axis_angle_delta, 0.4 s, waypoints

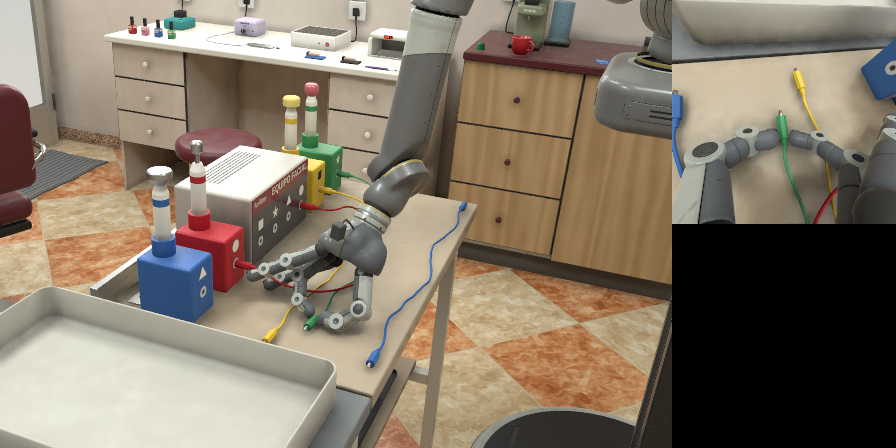R 504 458 8, 24 61 -76, 97 -22 12, 10, tips 0 -18 157, 30 125 157, 0 16 160, -30 124 157. Camera 77 1376 651, 36 -83 -42, -91 -42 5

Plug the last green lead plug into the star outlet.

position: 0.0 -0.1 -0.2; rotation: -0.69 -0.38 -0.62 0.1; gripper: 0.0; thumb: 0.0 0.7 -0.4; index: 0.0 -0.2 0.2; middle: 0.0 -1.5 -0.8; ring: 0.0 -0.3 0.3
